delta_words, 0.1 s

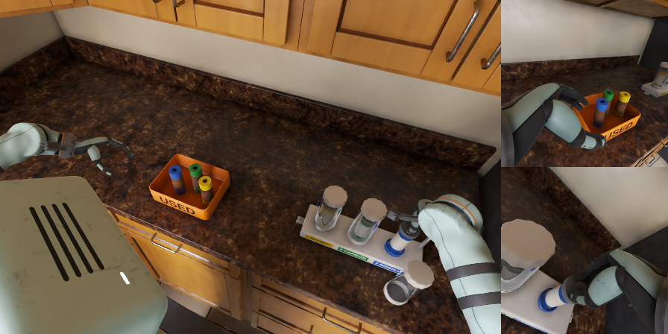R 388 621 341, 0 100 0, 55 0 83, 19, tips 13 24 104, 18 54 105, 4 56 105. L -345 601 511, 65 66 -37, -50 1 -87, 56, tips 13 -5 104, 18 -74 105, 3 -73 105. Base. Camera 777, 1 77 64, 100 -1 0

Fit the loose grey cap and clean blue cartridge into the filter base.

R down 12 tipaway 0 open 2t500499500i500502500m500500500 L right 1t500501500i500500500m500500500 B500500500
